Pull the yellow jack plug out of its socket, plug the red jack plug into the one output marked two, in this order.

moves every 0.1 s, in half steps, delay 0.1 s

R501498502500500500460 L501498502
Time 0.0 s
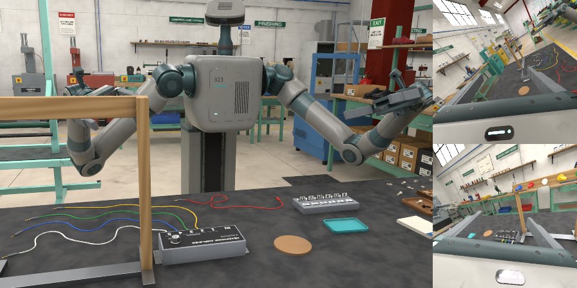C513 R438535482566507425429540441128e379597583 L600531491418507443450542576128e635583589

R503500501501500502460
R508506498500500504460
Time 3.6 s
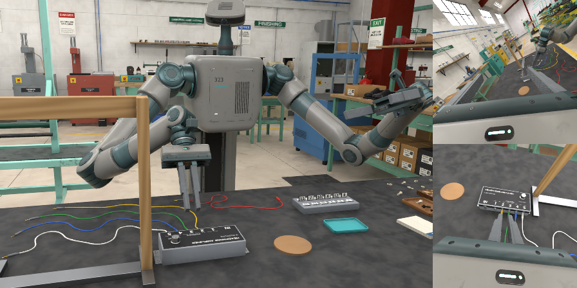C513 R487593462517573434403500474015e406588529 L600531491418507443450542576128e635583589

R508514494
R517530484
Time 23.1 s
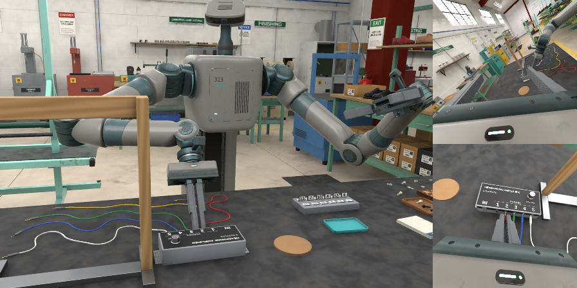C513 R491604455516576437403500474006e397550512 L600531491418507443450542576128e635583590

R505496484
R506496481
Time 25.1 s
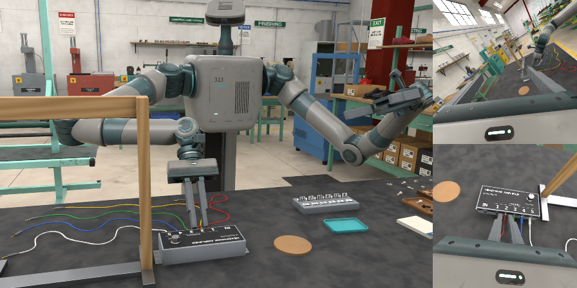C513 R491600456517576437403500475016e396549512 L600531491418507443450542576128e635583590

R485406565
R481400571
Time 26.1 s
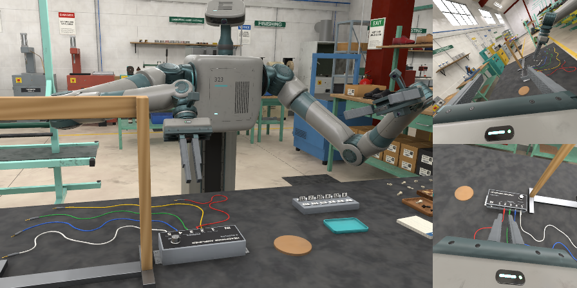C513 R487578472517576437403500475016e392538512 L600531491418507443450542576128e635583590

hold
hold
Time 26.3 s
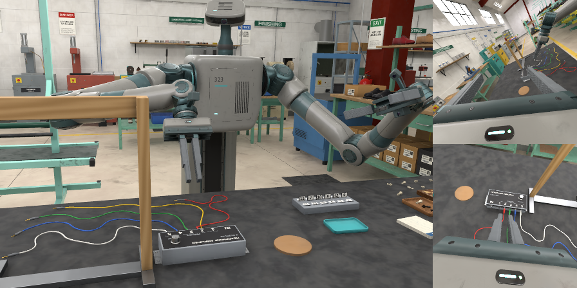C513 R487577472517576437403500475016e392538512 L600531491418507443450542576128e635583590

hold
hold
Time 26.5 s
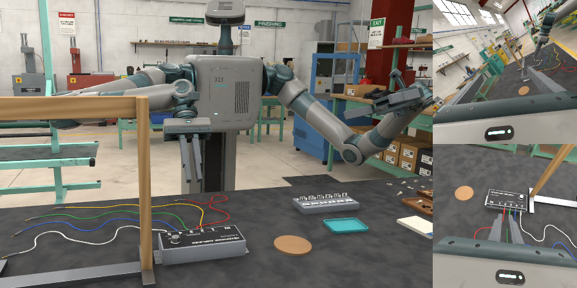C513 R487577472517576437403500475016e392538512 L600531491418507443450542576128e635583590

hold
hold
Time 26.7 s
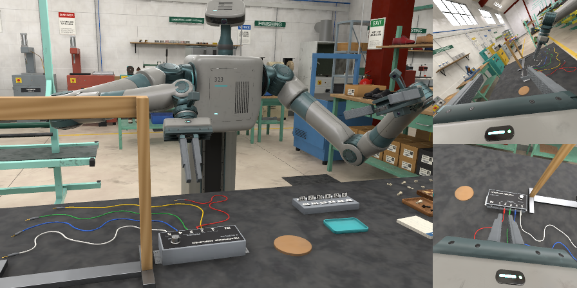C513 R487577472517576437403500475016e392538512 L600531491418507443450542576128e635583590

done
